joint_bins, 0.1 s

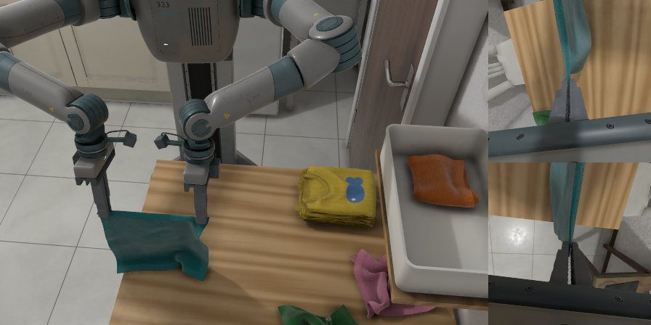R joints 106 32 -109 101 87 -72 -17, 674 -158 234, 25 -1 -97, 97 -7 25, 6. L joints 107 22 -111 94 91 -69 -22, 689 75 233, 25 -2 -97, -97 7 -25, 3. Torso joints 725. Base. Camera 1388 198 1184, -68 -2 -74, -2 100 -1

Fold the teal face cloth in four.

127 130 126 139 118 130 140 14 128 130 124 139 119 132 140 3 128 128 128 128
